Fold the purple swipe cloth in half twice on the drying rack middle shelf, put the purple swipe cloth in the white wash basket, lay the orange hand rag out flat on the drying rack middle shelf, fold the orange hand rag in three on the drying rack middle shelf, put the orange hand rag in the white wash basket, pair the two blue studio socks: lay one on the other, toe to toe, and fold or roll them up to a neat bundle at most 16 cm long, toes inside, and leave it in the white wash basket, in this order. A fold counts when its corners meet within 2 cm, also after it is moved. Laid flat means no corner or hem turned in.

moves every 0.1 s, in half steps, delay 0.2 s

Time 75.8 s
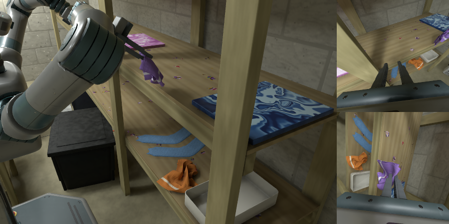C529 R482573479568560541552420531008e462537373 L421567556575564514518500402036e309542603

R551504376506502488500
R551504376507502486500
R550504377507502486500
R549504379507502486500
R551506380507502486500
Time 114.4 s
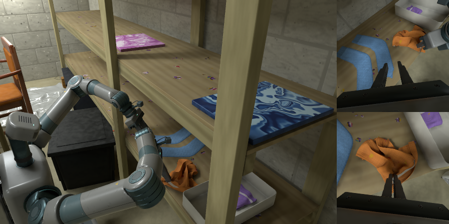C529 R499721485538592502504501400006e480649399 L478696530557582489480501402036e372644589

R497504496499500502500
hold
hold
hold
hold
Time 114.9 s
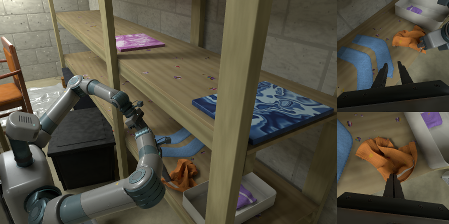C529 R499721484538592502504500400002e480649399 L478696530557582489480501402036e372644589

R500494487498496499500
R502482474499492497500e492496469
R503472463500488496500
R501468460501486494500
R498476456501482494500
R498482452502480492500
R497488449502478492500
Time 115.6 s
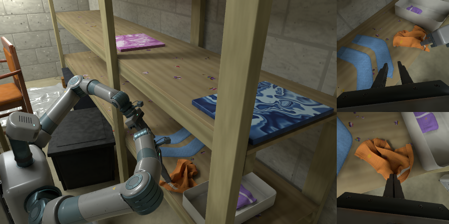C529 R499718479540592505511500401002e478649392 L478696530557582489480501402036e372644589

R496490446502478492500
R496492446502478492500
R495494444502478492500
R495494444502478492500
R495492444503478490500
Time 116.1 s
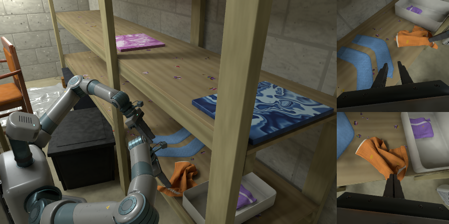C529 R499715468544589513527501404002e476655374 L478696530557582489480501402036e372644589

R495492445500478491500e473548418
R495494448500478491500e471548426
R496496464e479532449
hold
hold
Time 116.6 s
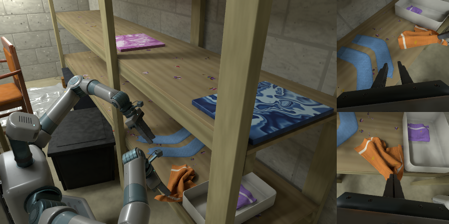C529 R498714455547585522543500410002e470665356 L478696530557582489480501402036e372644589

R500498500500500500500
hold
hold
R497498501
hold
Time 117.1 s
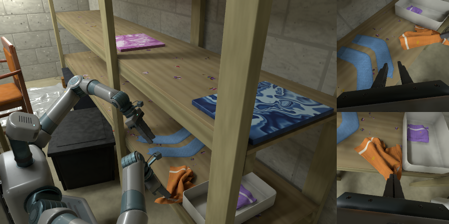C529 R498714453547585524546500411002e468667353 L478696530557582489480501402036e372644589

L504502493
L528516467501500503500
L556530439500502504500e576506445
L576540418501502507500e596510424
L579542413501502507500e600516417
L580544411502502505500e598524411
